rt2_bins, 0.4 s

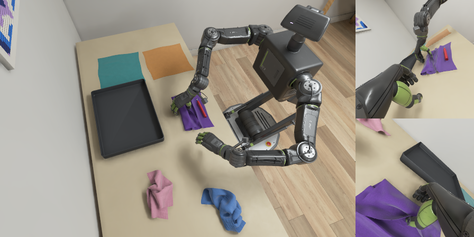R 610 1 798, -1 1 -100, 100 2 -1, 53, tips 15 14 124, 21 81 125, 4 81 125, -12 82 122, -27 84 109. L 573 239 844, 18 -39 -90, -39 81 -43, 32, tips 15 -24 125, 21 -70 126, 4 -70 125, -13 -71 122, -28 -73 109. Base. Camera 861 637 1835, -17 -49 -85, -95 32 0

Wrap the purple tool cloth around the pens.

0 122 126 146 128 129 128 98 128 125 128 128 129 128 128 129 129 128 128 128 128 130 128 128 128 128 128 128 128 170 128 128 128 128 128 128 128 128 128 128 128 128 128 128 128 128 128 128
